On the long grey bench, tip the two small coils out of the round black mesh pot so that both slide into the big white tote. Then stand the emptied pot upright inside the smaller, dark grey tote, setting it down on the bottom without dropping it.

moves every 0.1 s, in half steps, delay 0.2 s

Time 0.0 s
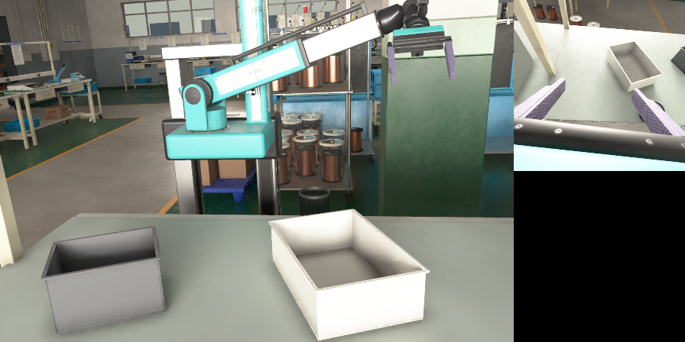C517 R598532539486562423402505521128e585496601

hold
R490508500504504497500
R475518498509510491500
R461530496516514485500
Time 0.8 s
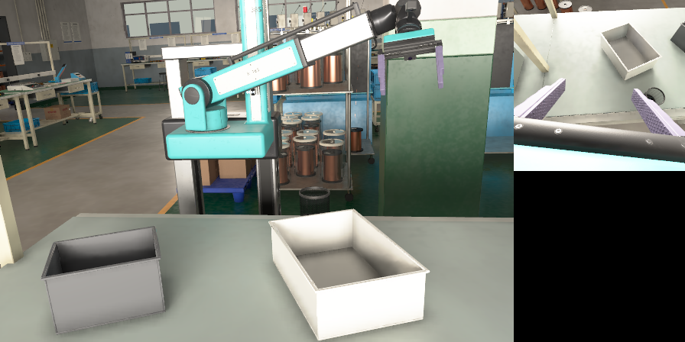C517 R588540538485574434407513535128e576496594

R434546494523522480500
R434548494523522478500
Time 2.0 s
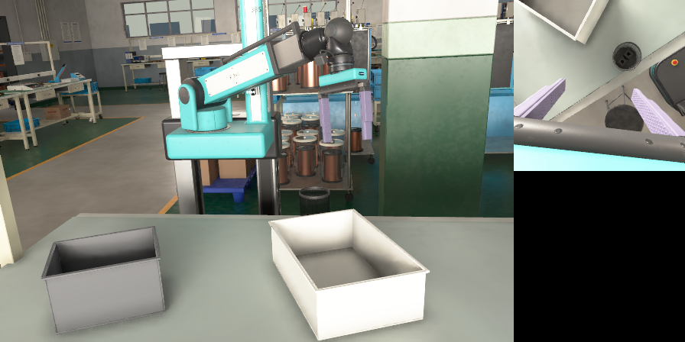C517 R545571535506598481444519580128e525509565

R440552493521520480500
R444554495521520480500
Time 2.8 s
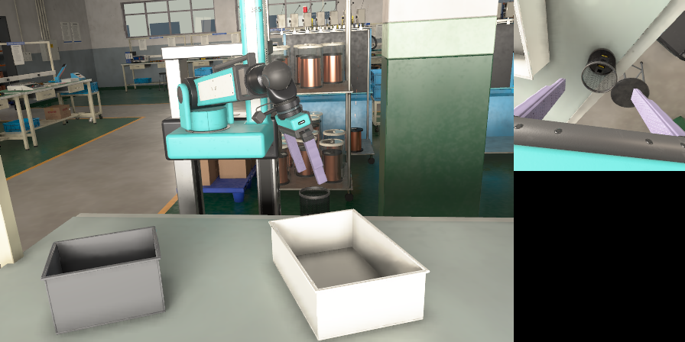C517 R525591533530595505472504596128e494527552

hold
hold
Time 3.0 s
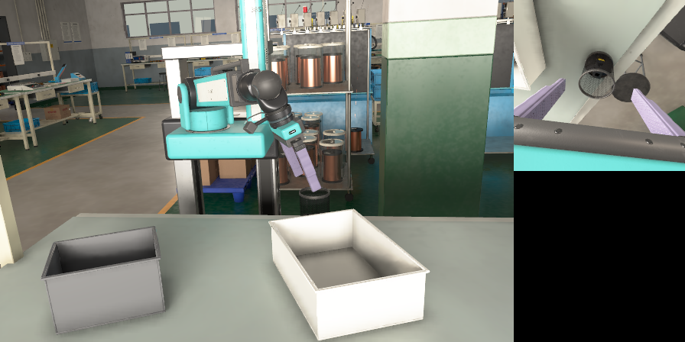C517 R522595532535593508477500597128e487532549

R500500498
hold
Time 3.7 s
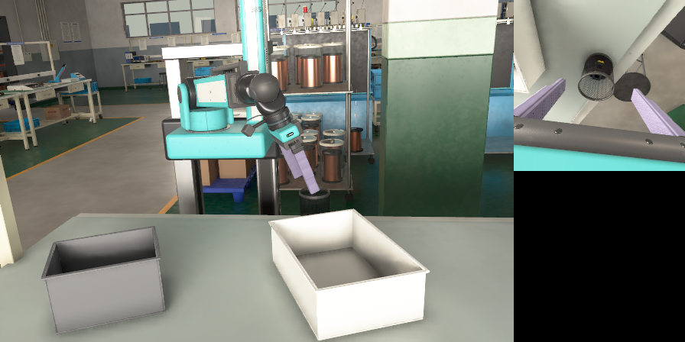C517 R522595532535593508476500597128e487533549

R529550502504500485500
R522548501502500488500
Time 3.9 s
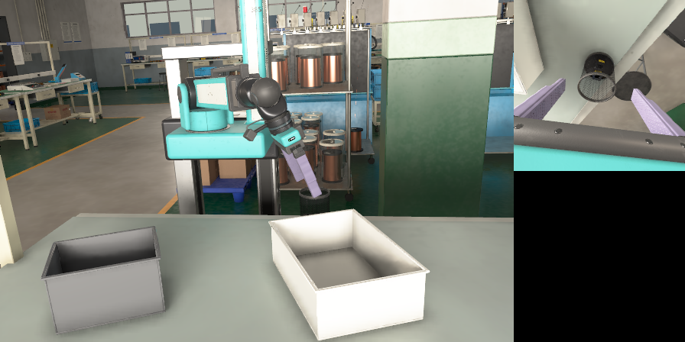C517 R525600533538592509477500597128e488539548

R516542501
R510532502500500498500
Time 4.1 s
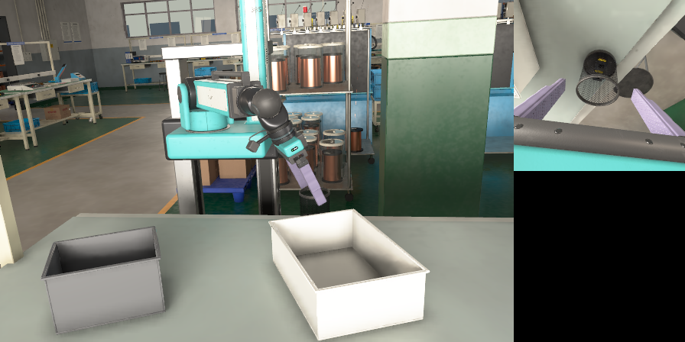C517 R527604533541590511476499597128e488542548

R506522501
R502512500
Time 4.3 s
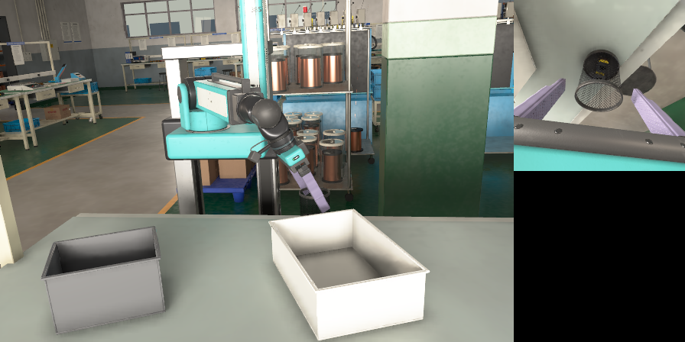C517 R529609533544589511476500597128e488546548

hold
hold
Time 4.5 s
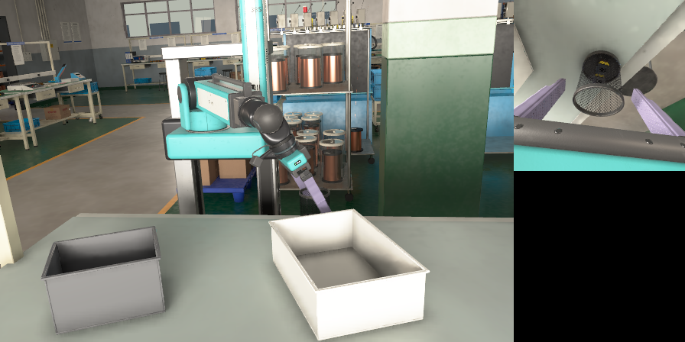C517 R530612533544589511476500597128e489549548

hold
R500500500500502500460
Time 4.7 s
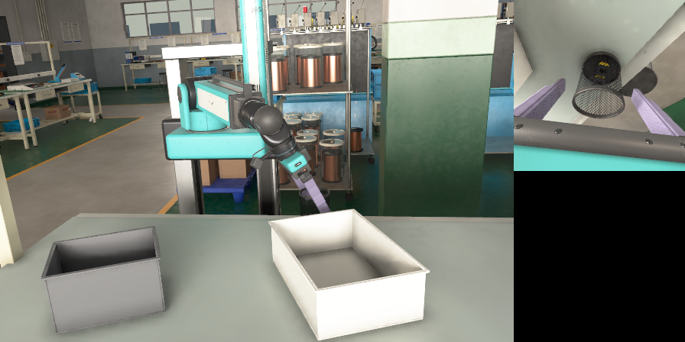C517 R530612533544589511476500597128e489549548

R500500500500500500460
R500500500500500500460
hold
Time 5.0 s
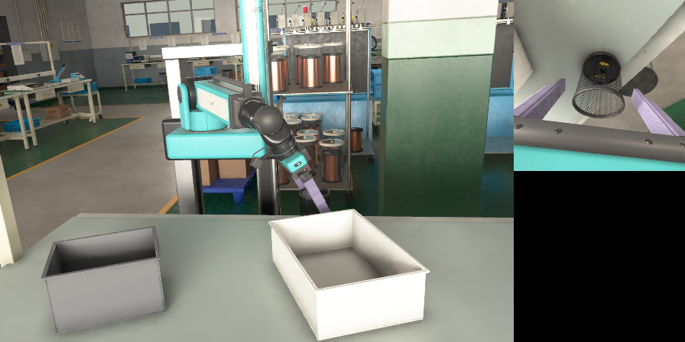C517 R530612533544589511477500597128e489549548

hold
R500500500500500500460
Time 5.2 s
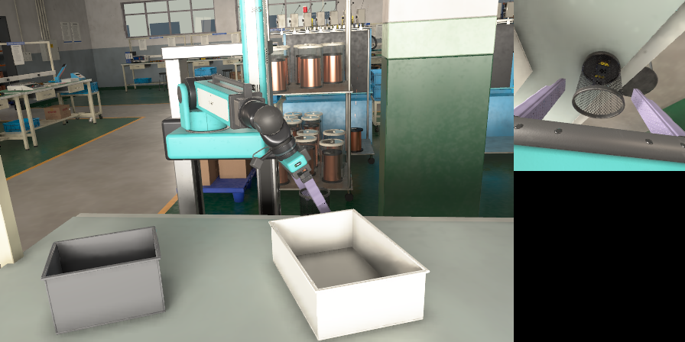C517 R530612533544589511477500597114e489549548

R500500500500500500460
R500500500500500500460
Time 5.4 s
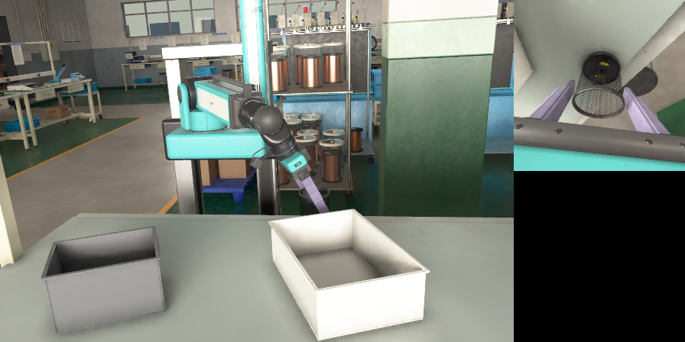C517 R530612533544589511477500597088e489549548

R500500500500500500460
R500500500500500500460
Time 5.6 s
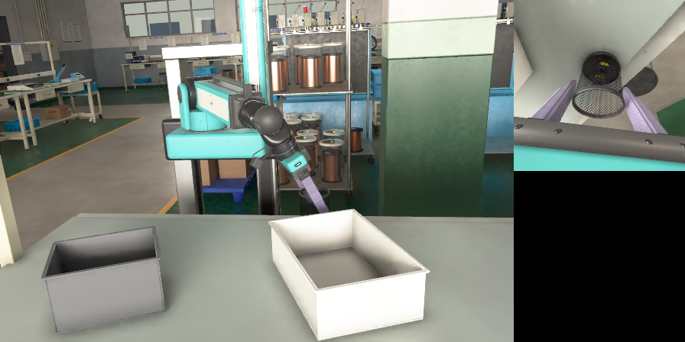C517 R530612533544589511477500597088e489549548

R498500500500500500460
R498500500500500500490
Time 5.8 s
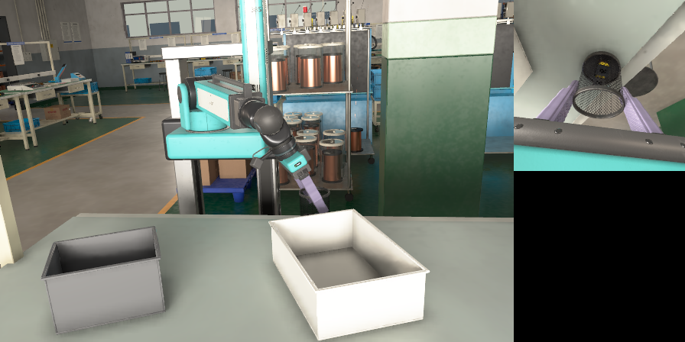C517 R530612533544589511477500597079e489549548

R500492500500500500490
R500478500500500500490
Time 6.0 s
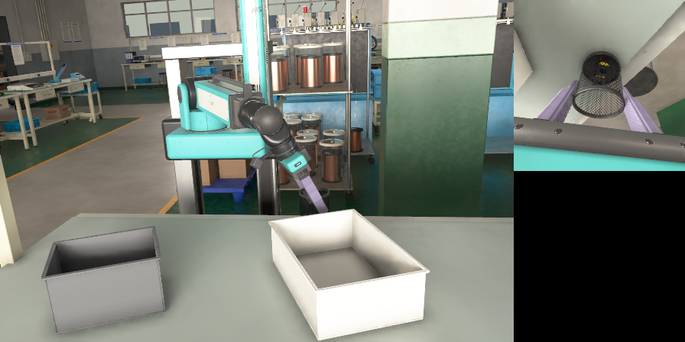C517 R529612533544589511477500597079e488549548

R500458500
R500442500
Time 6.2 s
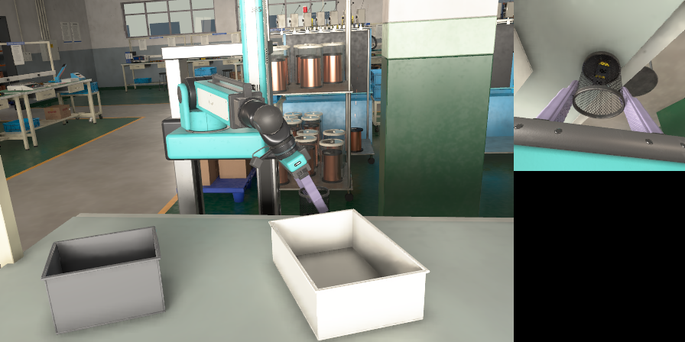C517 R530610533544589510477500597079e489547548

R500436500
R500442500
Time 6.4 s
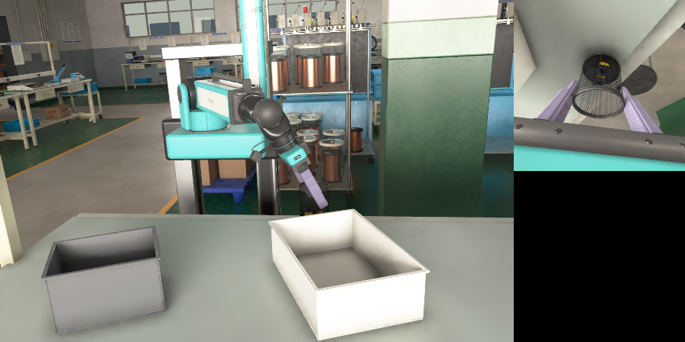C517 R530604533544589510477500597079e489542549

R500460500
R500480500
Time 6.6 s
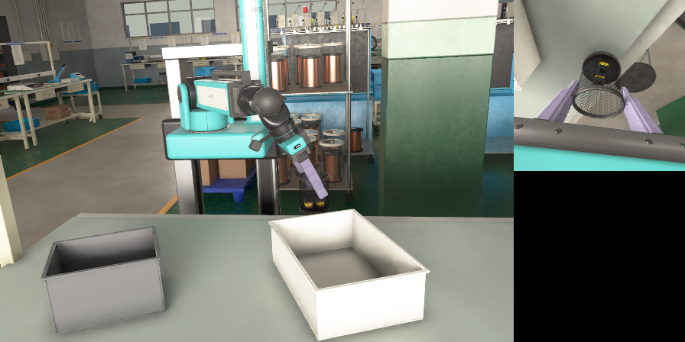C517 R530598533544589510477500597079e489537549

hold
hold
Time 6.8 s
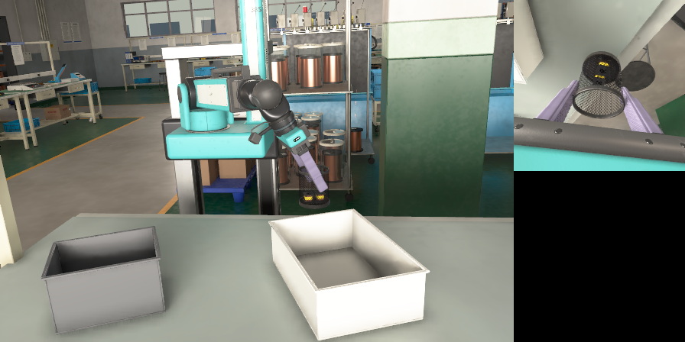C517 R530596533544589510477500597079e489535548

hold
R501484484490500498500
R503468465477500497500
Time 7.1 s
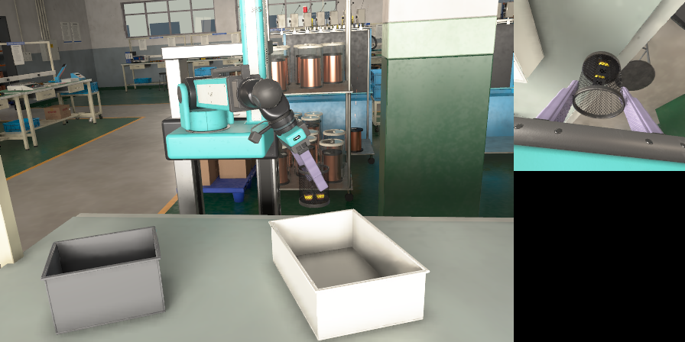C517 R530596533544589511477500597079e489535548

R502456449467500499500
R505454441464500500500
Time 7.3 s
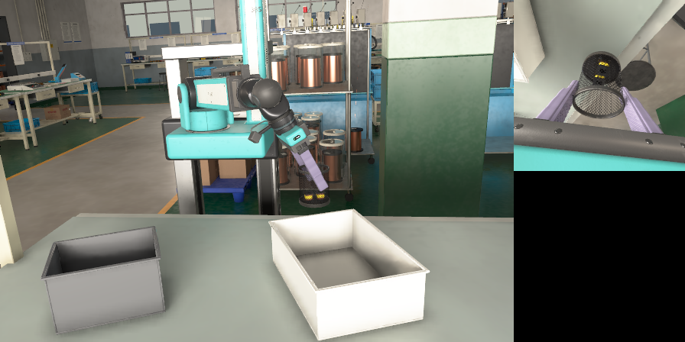C517 R530594531545589506477505597079e488533550

R504456435462500504500
R504462435460500506500
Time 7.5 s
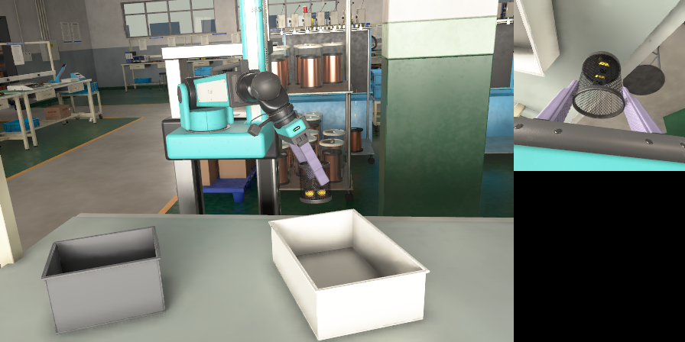C517 R530590527545589498477513596079e488531551

R502468437461500510500
R501474439462500514500
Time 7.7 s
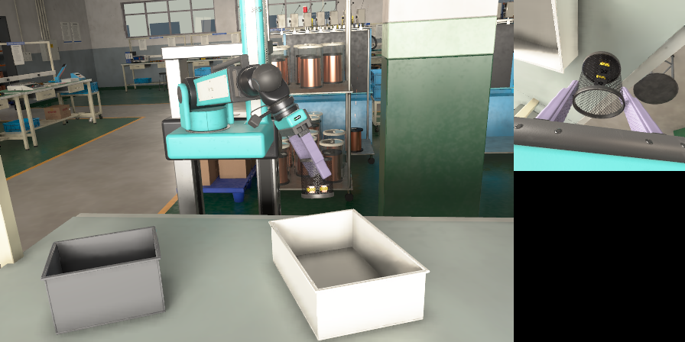C517 R530585518543589483476529593079e490526553

R497480442464502518500
R496486448467502521500
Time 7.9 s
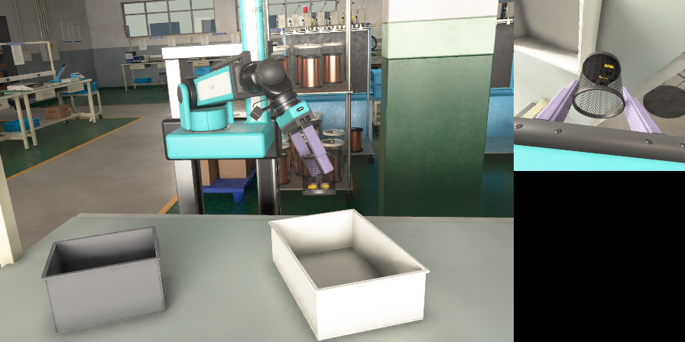C517 R531582513541587474475538589079e491525554

R496490450469504523500
R496494450470504527500
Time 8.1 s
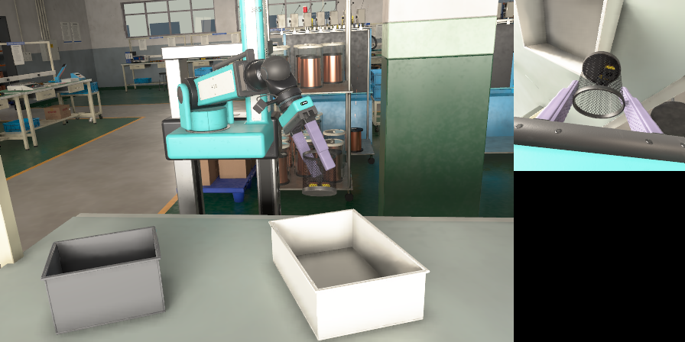C517 R530580506533585460472550582079e496525556

R494496450472504531500
R495498452477506532500
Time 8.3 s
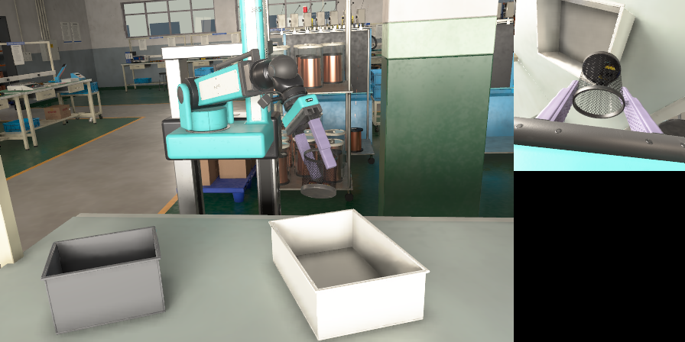C517 R530579500525583450468556577079e501526557

R497502454481506533500
R495506456483506535500
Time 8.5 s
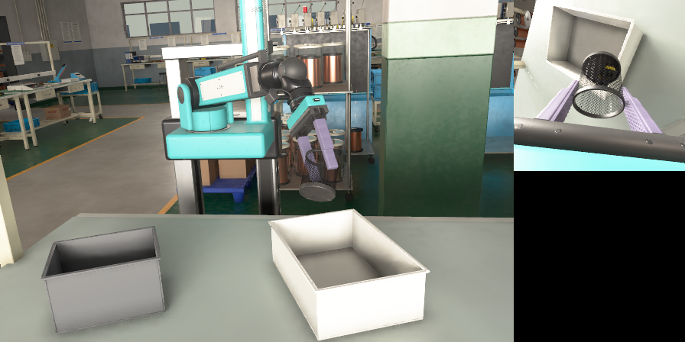C517 R529579495515580442463559572079e507527556

R495506458486506537500
R496506462487508536500
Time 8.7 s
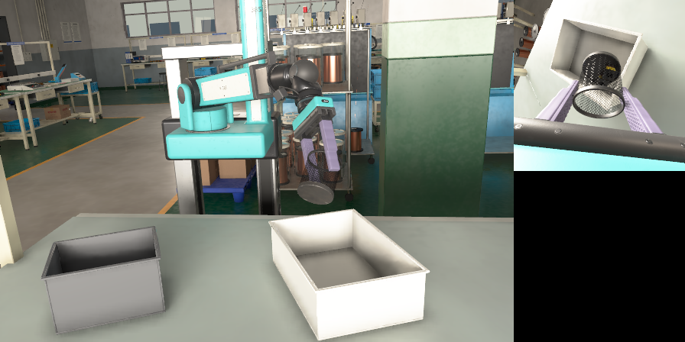C517 R529579490504577437457558569079e513529554

R494510464492508538500
R495510466494508537500
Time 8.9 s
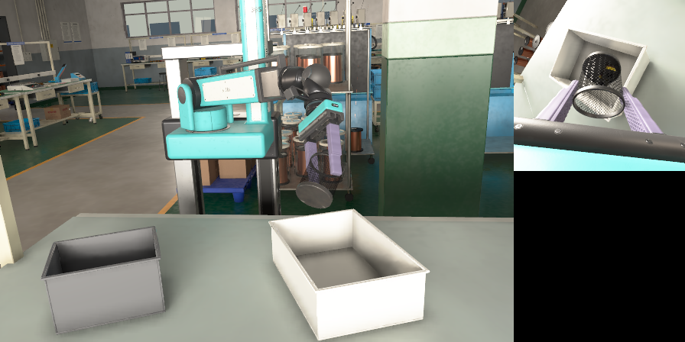C517 R529580487495575434452557567079e517530553

R495512468498510539500
R495510470500510538500
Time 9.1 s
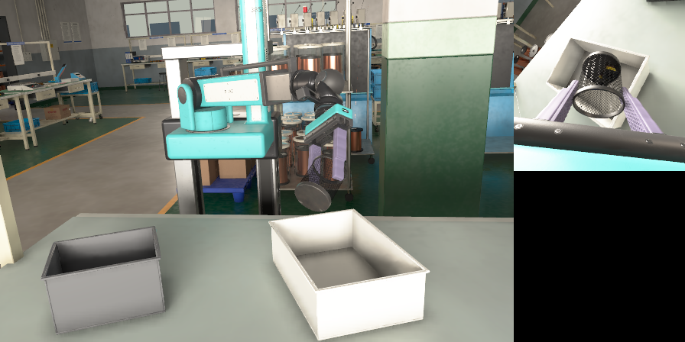C517 R528581483483571432447552567079e524533550

R496512472504510538500
R494512475506512538500
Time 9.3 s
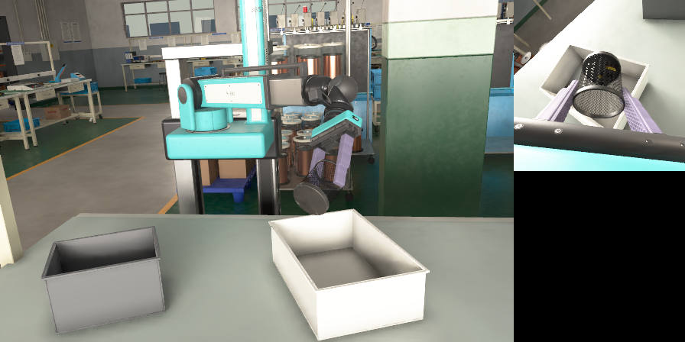C517 R528582480471567432443545568079e531536547

R495514479510512535500
R495514481512512535500
